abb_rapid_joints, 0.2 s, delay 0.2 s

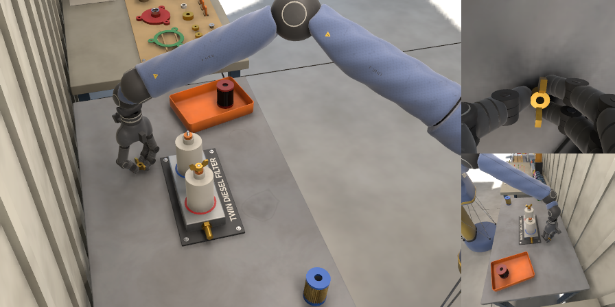R joints -50 130 2 65 -46 44 -93, 741 -880 -8, -1 1 -100, -96 -29 1, 8, tips 0 -17 176, 15 14 177, -15 12 178. Torso joints 535. Base. Camera 1035 263 1164, -33 -63 -70, -89 46 1
MoveAbsJ [-49.9,130.5,2.2,65.0,-46.5,44.3,-93.4], vmax, fine, tool0;
g_MoveTo 7.7;
Set_thumb [0.0,-17.3,175.6];
Set_index [15.2,13.5,177.5];
Set_middle [-15.2,12.3,177.8];
Set_torso [534.7];
Set_base [0.0,0.0,0.0];

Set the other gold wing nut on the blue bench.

MoveAbsJ [-50.6,130.4,2.4,64.7,-46.1,44.5,-93.3], vmax, fine, tool0;
g_MoveTo 15.8;
Set_thumb [0.0,-22.6,176.0];
Set_index [15.2,18.1,177.3];
Set_middle [-15.2,16.4,177.6];
